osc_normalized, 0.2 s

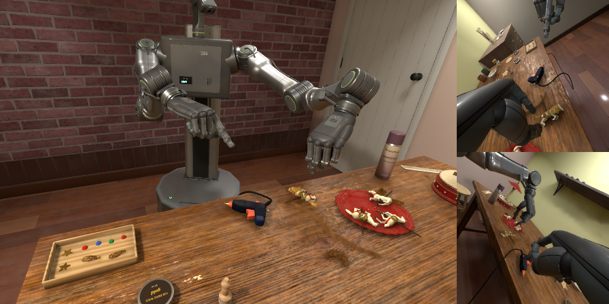R 793 141 141, 24 27 -93, 38 86 35, 0, tips 39 93 113, 34 127 147, 6 48 76, -12 45 70, -26 45 65. L 808 466 108, -4 8 -100, -65 75 8, 11, tips 17 -35 148, 18 -77 149, 7 -51 88, -12 -48 79, -25 -46 71. Camera 1434 213 426, -91 -1 -42, -4 100 5

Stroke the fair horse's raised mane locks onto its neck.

done
